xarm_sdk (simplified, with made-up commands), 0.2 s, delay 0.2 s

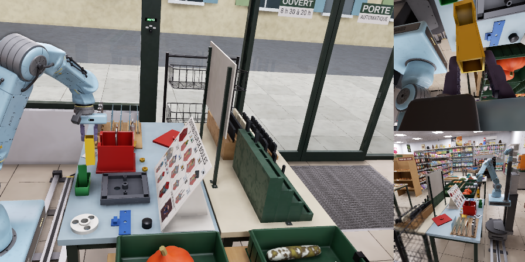R 322 288 1050, 1 -20 -98, 100 5 0, 31. Base. Camera 467 -873 1625, 20 89 -42, 98 -18 9
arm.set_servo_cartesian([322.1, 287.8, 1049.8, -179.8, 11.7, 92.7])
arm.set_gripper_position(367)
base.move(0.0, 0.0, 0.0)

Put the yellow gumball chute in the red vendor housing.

arm.set_servo_cartesian([348.7, 366.7, 1064.7, -180.1, 11.7, 124.6])
arm.set_gripper_position(0)
base.move(-0.1, 0.1, 0.0)
